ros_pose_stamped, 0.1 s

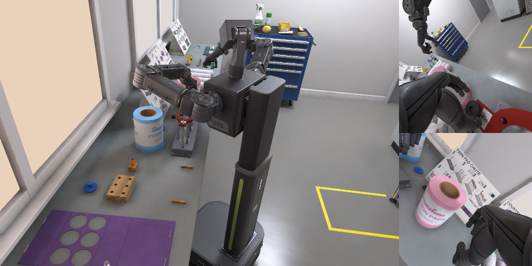R 502 -481 1046, 0 0 -100, 77 64 0, 20, tips 14 16 91, 14 61 91, 5 36 62, -9 33 56, -18 33 50. L 399 -150 999, -1 1 -100, -17 98 1, 50, tips 14 -6 104, 20 -68 105, 5 -68 105, -9 -34 55, -18 -33 50. Base. Camera -514 1070 1735, 48 -69 -55, -80 -59 5
right_pose: {position: {x: 0.5023, y: -0.4809, z: 1.0463}, orientation: {x: -0.423, y: -0.906, z: -0.001, w: 0.000}}
right_gripper: {position: 0.0199}
right_thumb: {thumb_x: 0.0138, thumb_y: 0.0164, thumb_z: 0.0905}
right_index: {index_x: 0.0139, index_y: 0.0614, index_z: 0.0913}
right_middle: {middle_x: 0.0054, middle_y: 0.0365, middle_z: 0.0623}
right_ring: {ring_x: -0.0086, ring_y: 0.0334, ring_z: 0.0556}
right_little: {little_x: -0.0182, little_y: 0.0329, little_z: 0.0498}
left_pose: {position: {x: 0.3992, y: -0.1503, z: 0.9989}, orientation: {x: 0.087, y: -0.996, z: -0.003, w: 0.003}}
left_gripper: {position: 0.0497}
left_thumb: {thumb_x: 0.0139, thumb_y: -0.0060, thumb_z: 0.1043}
left_index: {index_x: 0.0199, index_y: -0.0681, index_z: 0.1053}
left_middle: {middle_x: 0.0051, middle_y: -0.0684, middle_z: 0.1052}
left_ring: {ring_x: -0.0085, ring_y: -0.0340, ring_z: 0.0552}
left_little: {little_x: -0.0183, little_y: -0.0327, little_z: 0.0497}
base: {forward: 0.0000, left: 0.0000, turn_left: 0.000}

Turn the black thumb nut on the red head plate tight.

right_pose: {position: {x: 0.5024, y: -0.4802, z: 1.0464}, orientation: {x: -0.423, y: -0.906, z: -0.001, w: 0.000}}
right_gripper: {position: 0.0204}
right_thumb: {thumb_x: 0.0134, thumb_y: 0.0157, thumb_z: 0.0904}
right_index: {index_x: 0.0135, index_y: 0.0615, index_z: 0.0910}
right_middle: {middle_x: 0.0054, middle_y: 0.0365, middle_z: 0.0618}
right_ring: {ring_x: -0.0087, ring_y: 0.0340, ring_z: 0.0548}
right_little: {little_x: -0.0180, little_y: 0.0329, little_z: 0.0498}
left_pose: {position: {x: 0.4089, y: -0.1617, z: 0.9993}, orientation: {x: 0.087, y: -0.996, z: -0.001, w: 0.001}}
left_gripper: {position: 0.0386}
left_thumb: {thumb_x: 0.0126, thumb_y: -0.0106, thumb_z: 0.1042}
left_index: {index_x: 0.0199, index_y: -0.0683, index_z: 0.1053}
left_middle: {middle_x: 0.0051, middle_y: -0.0691, middle_z: 0.1052}
left_ring: {ring_x: -0.0086, ring_y: -0.0341, ring_z: 0.0549}
left_little: {little_x: -0.0179, little_y: -0.0328, little_z: 0.0492}
base: {forward: -0.0001, left: 0.0000, turn_left: 0.000}
